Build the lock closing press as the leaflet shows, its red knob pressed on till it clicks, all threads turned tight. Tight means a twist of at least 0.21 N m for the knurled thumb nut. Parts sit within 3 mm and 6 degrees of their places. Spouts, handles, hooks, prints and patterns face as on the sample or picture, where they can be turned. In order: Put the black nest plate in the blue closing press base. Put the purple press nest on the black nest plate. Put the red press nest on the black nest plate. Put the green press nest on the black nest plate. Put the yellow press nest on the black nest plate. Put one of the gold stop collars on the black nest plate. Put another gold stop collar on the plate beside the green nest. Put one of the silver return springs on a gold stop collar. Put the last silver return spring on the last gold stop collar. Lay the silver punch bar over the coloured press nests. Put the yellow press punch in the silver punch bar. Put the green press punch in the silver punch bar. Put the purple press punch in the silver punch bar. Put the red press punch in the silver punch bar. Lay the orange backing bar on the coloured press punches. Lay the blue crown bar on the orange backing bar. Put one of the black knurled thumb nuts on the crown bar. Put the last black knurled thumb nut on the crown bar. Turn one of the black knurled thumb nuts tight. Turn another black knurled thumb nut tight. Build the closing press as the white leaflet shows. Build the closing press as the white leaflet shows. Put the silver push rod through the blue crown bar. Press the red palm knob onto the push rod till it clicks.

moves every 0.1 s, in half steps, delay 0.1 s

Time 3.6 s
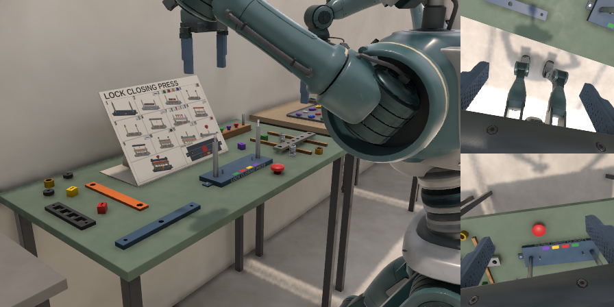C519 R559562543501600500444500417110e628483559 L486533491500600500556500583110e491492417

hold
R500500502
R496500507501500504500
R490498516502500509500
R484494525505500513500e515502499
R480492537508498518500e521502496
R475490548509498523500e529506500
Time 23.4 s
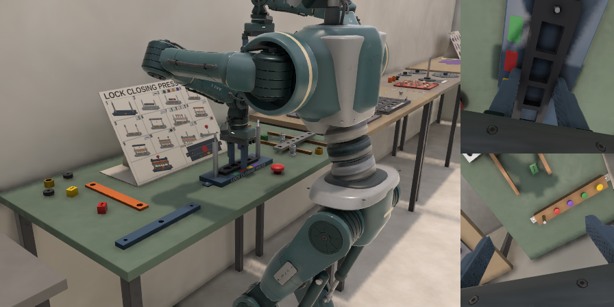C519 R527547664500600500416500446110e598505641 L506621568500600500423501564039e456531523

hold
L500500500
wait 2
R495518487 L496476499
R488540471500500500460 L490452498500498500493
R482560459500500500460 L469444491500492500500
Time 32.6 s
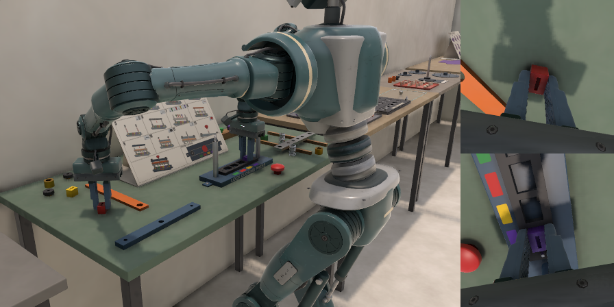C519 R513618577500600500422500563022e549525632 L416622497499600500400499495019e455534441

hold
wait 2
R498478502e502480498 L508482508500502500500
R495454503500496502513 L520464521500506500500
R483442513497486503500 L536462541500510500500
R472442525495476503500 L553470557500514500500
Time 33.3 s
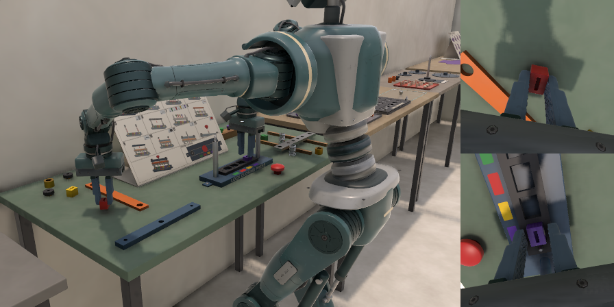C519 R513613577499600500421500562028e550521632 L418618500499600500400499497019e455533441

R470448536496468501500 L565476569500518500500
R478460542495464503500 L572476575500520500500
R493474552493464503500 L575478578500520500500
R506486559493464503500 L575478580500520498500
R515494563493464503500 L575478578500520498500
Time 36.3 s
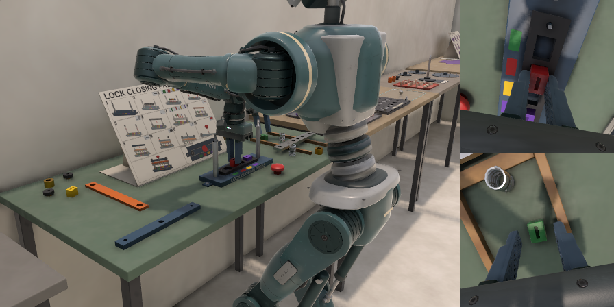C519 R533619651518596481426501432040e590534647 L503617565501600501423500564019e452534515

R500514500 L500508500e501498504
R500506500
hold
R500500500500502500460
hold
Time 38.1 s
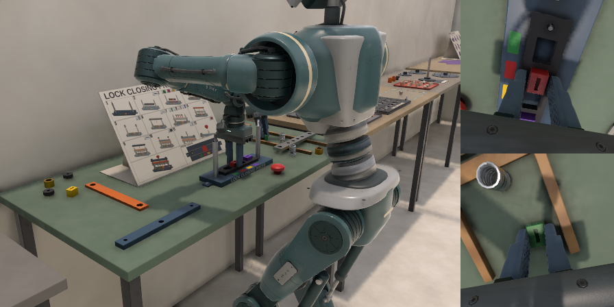C519 R533622650518596481426501433019e589535647 L503618565501600502423500564027e452535516

R493466478500508500500 L497454495500498500513
R485464458500516500500 L488440487
R476472440500526500500 L480432477498496500500
R471476426500532500500e494482499 L472424467498496500500
R468478419500534500500e492478498 L467416462500496500500
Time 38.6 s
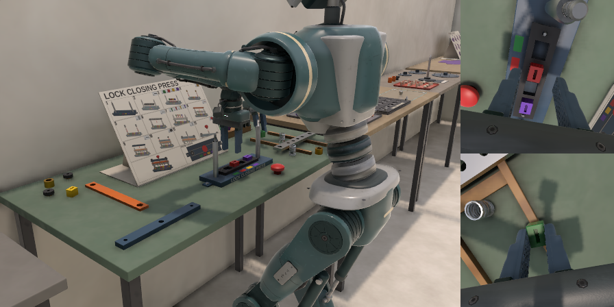C519 R529615640515597479416501446019e591533647 L500604562501600501422500563040e450527510

R469480417498536500500 L464412457500494500500
R469480417498536500500 L462414457498494500500
R468480419500536502500 L452420457498494500500e497458420
R468480419500536502500 L442430457498494502500e496470413
R468480419498536500500 L427450458498492502500e498492414
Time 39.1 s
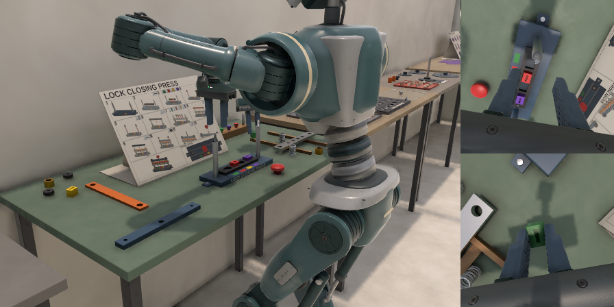C519 R521609617506597475403500477019e586528646 L488580550501600501419500558040e447515489

R468482419498536500500 L414472461498492500500e500508416
R468480419500536500500 L405496467498492500500e500518424
R468480419500536500500 L404516471500494502500e503524441
R468486419500536500500 L403530475500494502500e502528451
R468488421498536500500 L402536479500494500500e502528462
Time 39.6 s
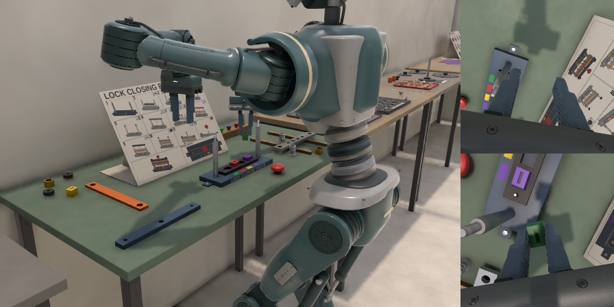C519 R512604594497597475401500511019e576524644 L463577540501600500415500553040e447517467

R468492421498536500500 L404538481500494500500e502524472
R470498420500536500500 L406536482500494502500e502518482
R470506420500536500500 L404536479500494502500
R468514421500536502500 L404536479500494502500
R470524424498536502500 L404538479500494502500
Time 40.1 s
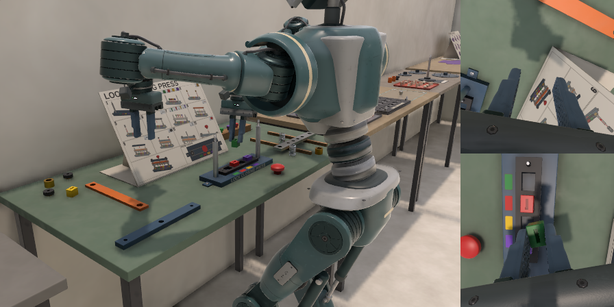C519 R503603572489597477410500543019e558520636 L436587534501600500412501547040e448524460

R472534430498534500500 L404536479500494500500
R480538451500524500500 L404536479500494500500
R488536471500514500500 L406536482500494502500
R497522487 L405536484500494502500
L406536482502494502500
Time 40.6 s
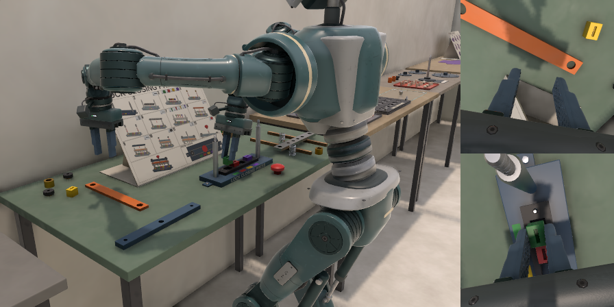C519 R498612558484597480422500562019e542524626 L410598528501600499409501542040e446529463

L408540482502494502500
L416542484500494502500
R500500502 L441542491
L468538497
L485522501
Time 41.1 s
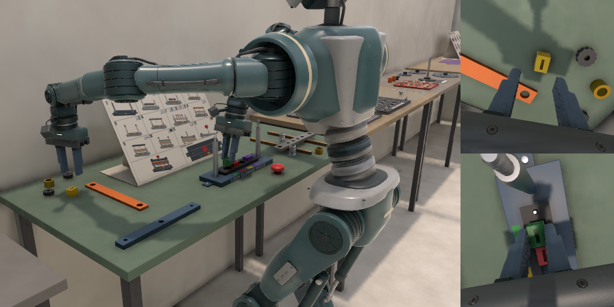C519 R498613558484597480422500562019e542525626 L389609523501600499408501538040e444536474

hold
hold
L502500500
R500502500 L500504500
R500510500500502500500 L500520500500498500500
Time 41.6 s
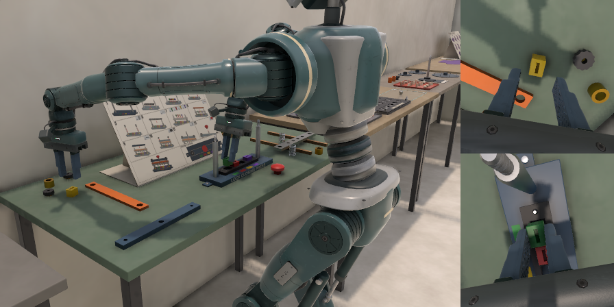C519 R498613558484597480422500562019e542525626 L388611523500600500408500538040e444538476

R500518502 L502534502
R500518502 L502538502500498500500
R500516500 L500534500
R500514498e493500494 L500530500
R500512500e497502497 L502526500
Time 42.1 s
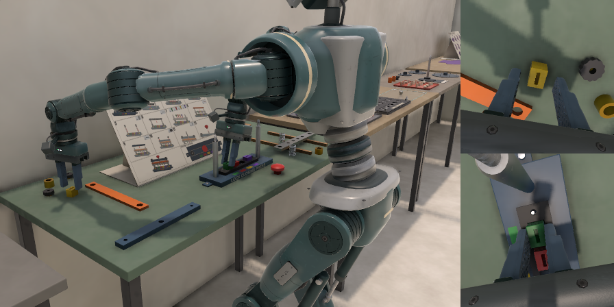C519 R498617558484597480422500563019e542527626 L388620523500600499407500537040e444542478

R500508502e498504500 L500514500e499504506
Le499494506
hold
L500500500500500500460
hold
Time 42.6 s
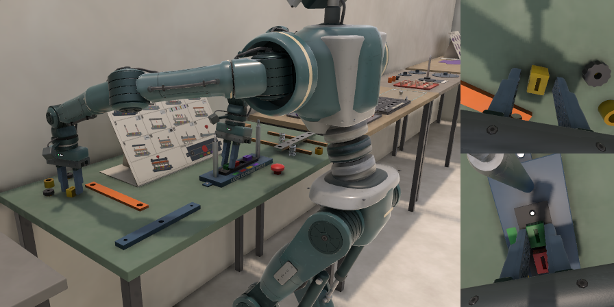C519 R498618558484597480422500563019e541527625 L388622523500600500407500537040e444542480

hold
hold
hold
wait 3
R500502500500500500510
R500502500500500500508
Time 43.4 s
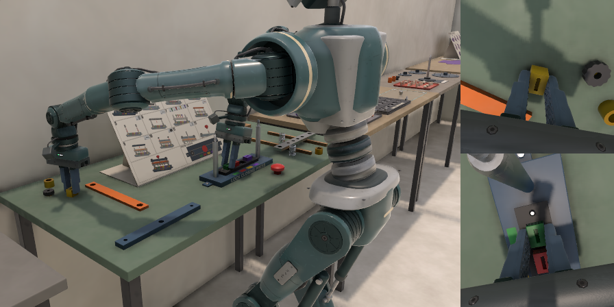C519 R498618558484597480422500563019e541527625 L388622523500600500407500537019e444542480

hold
hold
hold
hold
R502476500 L508478500
R503450505498498502521 L520454500
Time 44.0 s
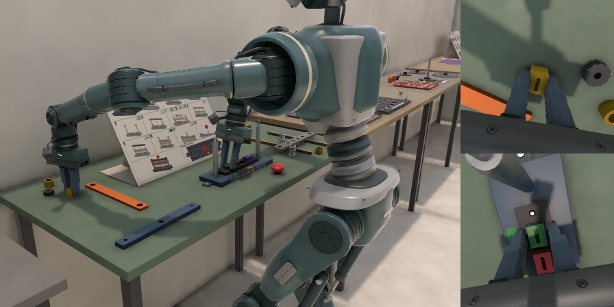C519 R498618558484597480422500563027e541528625 L388622523500600499407500537019e444542480

R510438521495494503500 L541442501500502500500
R519436537493492505500 L563440503500506500500
R528430551492490507500 L580442507500508498500
R536428559490488508500 L592446512500508498500
R545434565488486508500e618484552 L598460519500506498500
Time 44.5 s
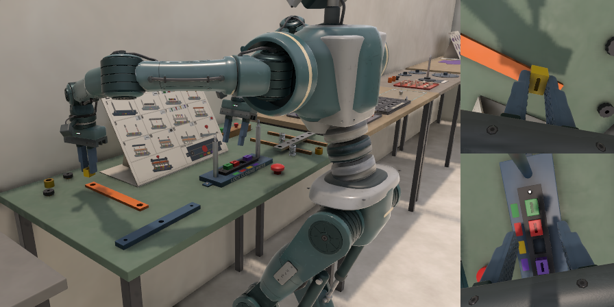C519 R503600567481595473418500558048e555519634 L404606524499600500409500541019e445533466

R553442567488486508500e626496544 L600472528500506498500
R564454565488486508500e634512535 L603484535500508498500
R572468565489484506500e640524526 L602492539500508500500
R581480563489484506500e635532509 L602498539500508500500
R585490559489486506500e638536497 L602500541500508498500
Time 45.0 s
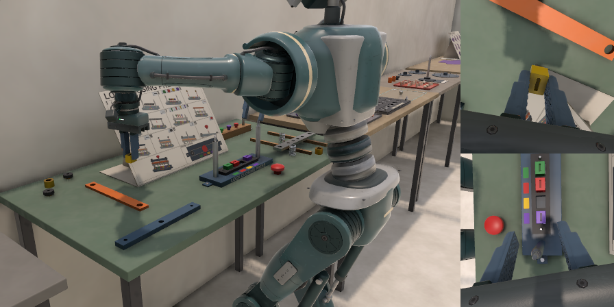C519 R520586585479589459411500546048e591520646 L432600533499600500412499547019e447529460

R588498556489486504500 L602500541500506498500
R590506554489486504500 L600500540500506498500
R593516551487486503500 L599504542500508500500
R594522547487486503500 L599504544500508500500
R593532541487486501500 L597506546500506498500
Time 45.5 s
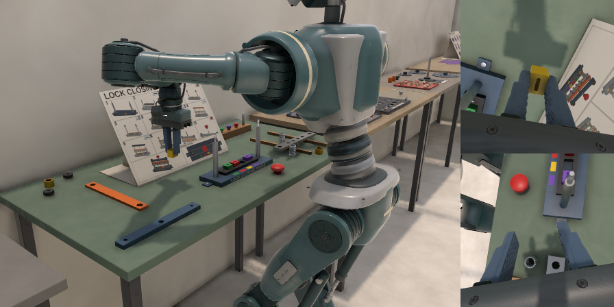C519 R545587600480582446406500534048e627531640 L460601545499600500416499554019e445527471

R593542533487486501500 L596508548500506498500
R591552524487484501500e559524455 L596512549500508500500e506500595
R588560519489486502500 L593514551500508500500e513502599
R582564518489488502500 L593516553500506500500e519508600
R573566514489488502500e521504480 L590518554500506498500e529514602
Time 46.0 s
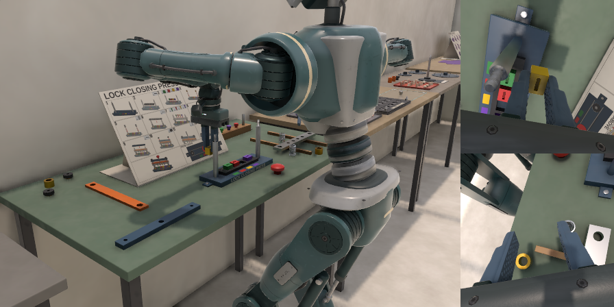C519 R569600607485574434402500522048e647538627 L487604559500600500419500559019e446528495

R551560509494490501500 L589522554500508498500
R530546504498494500500 L584526549500508500500
R512526501 L560530536
L534534522
L514522509
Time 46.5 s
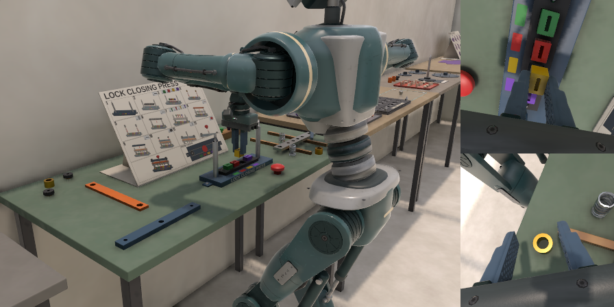C519 R580612609489571430401500516048e649538625 L508611571500600500422500563019e455533521

hold
L500500500500502500500
hold
hold
R500516502 L498510500502500498500
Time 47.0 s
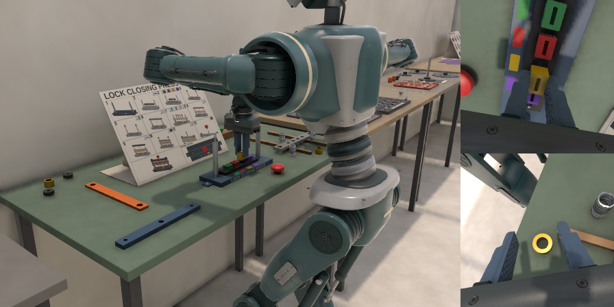C519 R579612609489571430401500516048e649538625 L509613572500600500423500564019e456535523

R499534504498500500500 L498520500
R500536502 L498520500
R500532500 L498514500
R500530500 L500512500
R500528500 L500512500
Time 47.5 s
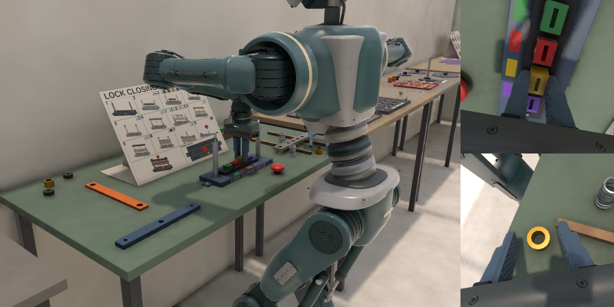C519 R579620609489570430401500516048e645538629 L508617572501600501423500564019e456538522

R500516502 L500508500
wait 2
R500500498500500500460
R500500500500500500460
R500500500500500500460
hold
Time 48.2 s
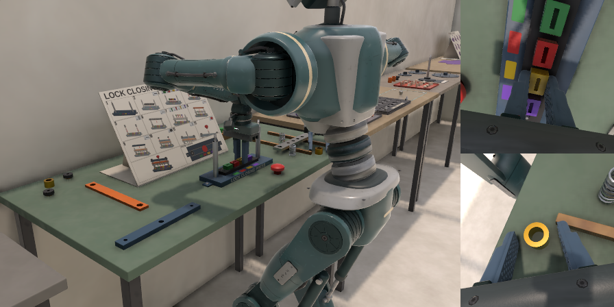C519 R579623609489570430401500516048e642538630 L508618572500600501423500564019e456539522

hold
R500500500500500500460
R500500500500500500467
hold
hold
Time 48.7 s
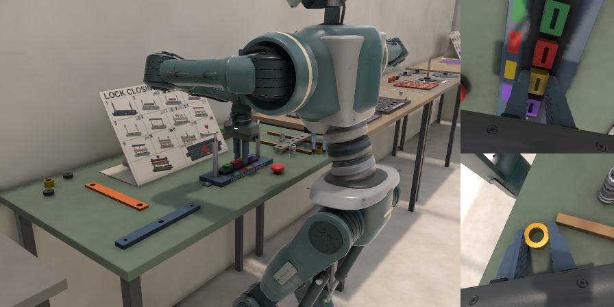C519 R579623609489570430401500516025e642538630 L508618572500600501423500564019e456539522

hold
L500502500500500500510
L500502500500500500508
hold
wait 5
R495480497 L497478497500498498500
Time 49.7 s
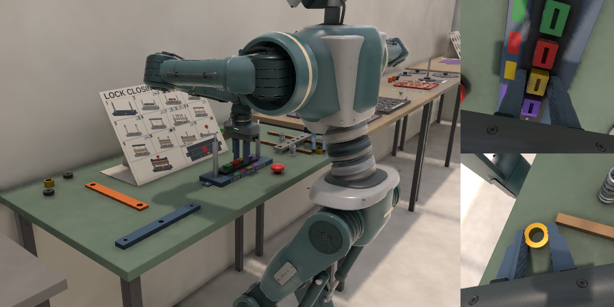C519 R579623609489570430401500516025e642538631 L508619572501600501423500564027e456539522

R483458494 L489456495502496498500
R466450486 L468452489505488497500
R449450481 L443460479507482495521
R434448475 L422466473510476494500
R422444471 L410466470512472492500
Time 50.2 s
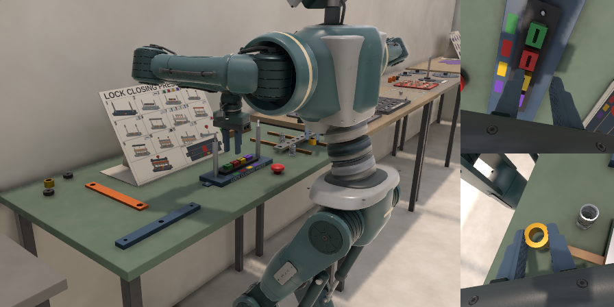C519 R570611606489570430401501516025e642537630 L499608568503600506417500555036e451534513

R419442468 L407466467514470493500
R419442468 L405466467513470495500
R419444470 L404466469513468495500
R420444470 L402466469513470495500e500486396
R420442470 L401466468515470497500
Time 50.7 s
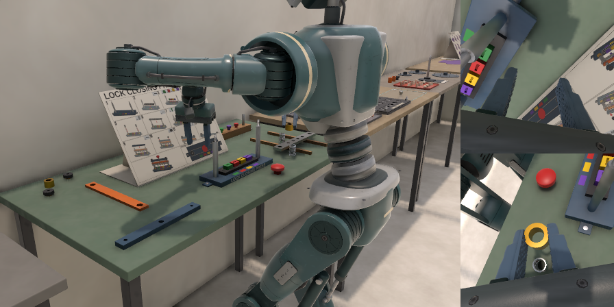C519 R548596597490571430401501516025e628535640 L473599559506598520404500528048e444531481

R420442470 L403466467515470497500
R419446470 L403466467515470499500
R422456471 L401466468515468499500
R441478479 L401466468515468499500
R462502486 L401466468514470501500
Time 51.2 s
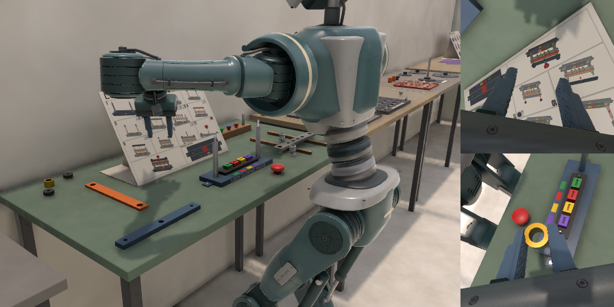C519 R526582589490571430401501516025e606529646 L445589550500594535400500499048e448530457

R481508492 L400470470516470503500
L396476471516468503500e515496467
Re500494500 L393488475515466505500
L390500480515466505500
L391520484515466505500
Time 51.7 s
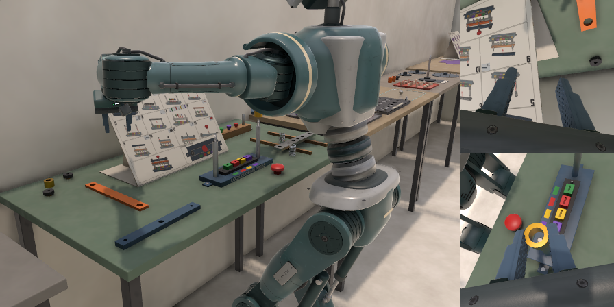C519 R523583588489571430401500516025e600529647 L416583542484587546405499468048e452530446

L393532491515466507500
L396542498514468509500
L400552501512468509500
L403558502512468509500
L405558504512470511500
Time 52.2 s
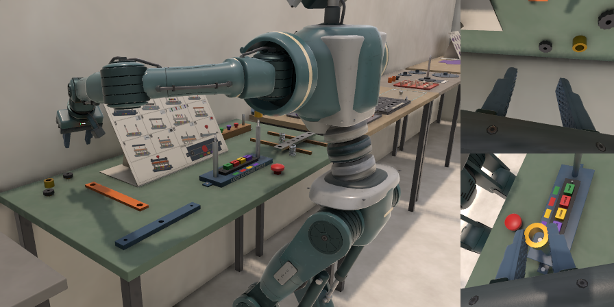C519 R523583588489571430401500516025e600528647 L387594540464579549420500441048e450534451

L407560504512470511500
L416562502510472510500
L440558501507482508500
L469548503503490505500
L487528503
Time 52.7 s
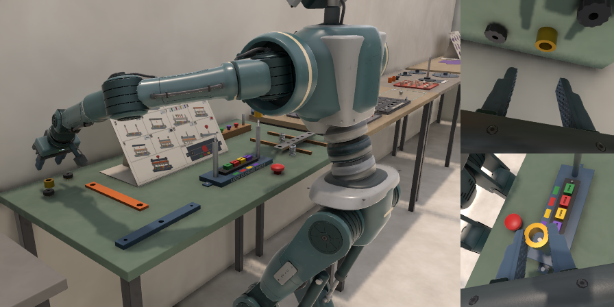C519 R523583588489571430401500516025e600528647 L365609540447571546435500424048e446543465

hold
hold
hold
hold
R500514500 L500518502
R500528498 L500536502500498500500
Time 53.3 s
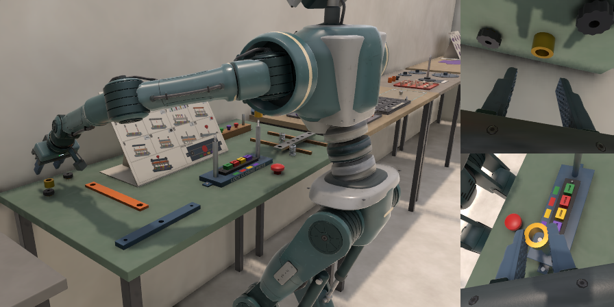C519 R523583588489571430401500516025e600528647 L364612540445571545436500423048e446545467

R500532498 L500540500
R500530500 L500534498
R500524500 L500528500
R500522500 L502526502500500500460
R500530500 L500516500500500502460
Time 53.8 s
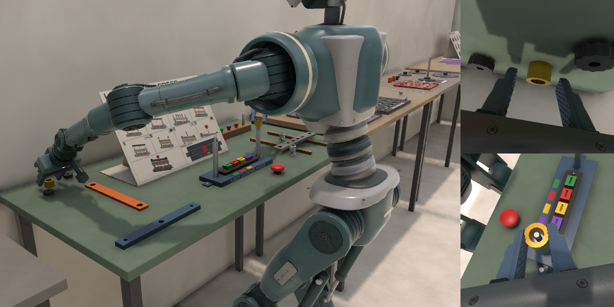C519 R523591588489571430401500516025e599532647 L364622540445571545437500423047e446550471

R500540500 L500506498500500500460
R500550500e487516501 L500500500500500500466
R500558500e482516500
R500562500
R500562502
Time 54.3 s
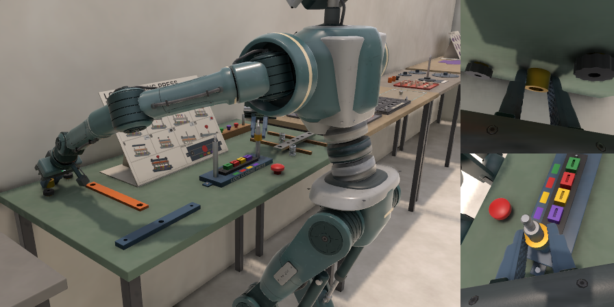C519 R523605587489570430401501516025e596536647 L364623540445571544437499423026e446551471

R500558500
R500552500
R500538500
R500522500 L500500500
R500510500
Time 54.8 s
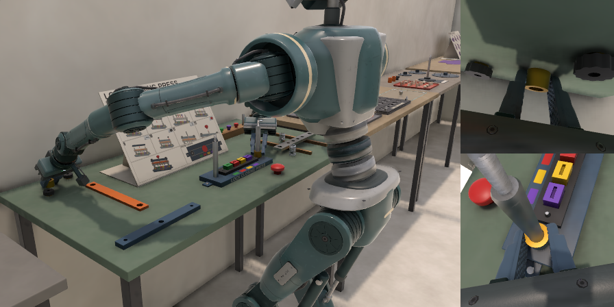C519 R523618587489571430401500516025e592543647 L364623540445571544437499423026e446551471

hold
hold
R500500500500500500510
hold
hold
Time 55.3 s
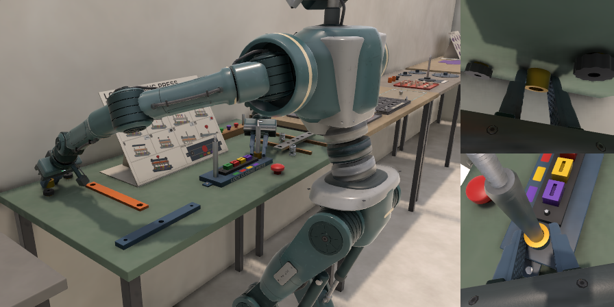C519 R523619587489571430401500516034e592544646 L364623540445571544437499423026e446552471

hold
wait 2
R504482517 L510480500500506500500
R509464535 L524460501500512500500e499468469
R520456541502496500500 L543454499500522500500e505466450
R532458542504492499509 L564462499500530500500
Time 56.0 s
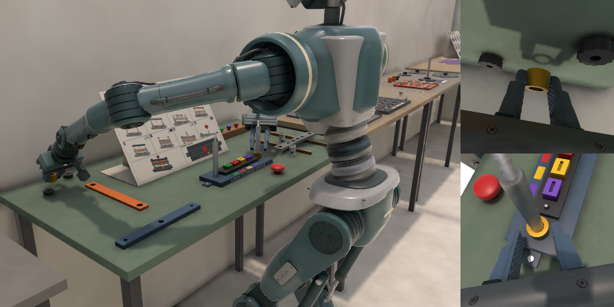C519 R525614592489571430401500515035e595542647 L368617540448571548432499427026e446548468

R562462536509486498500 L574468500502534500500
R590468530515478499500 L578468501500538500500
R603474524516474499500 L580468499500538498500
R602482522516474499500e582484481 L578470499500538498500
R580500517513480499500e561492483 L578470499500540500500
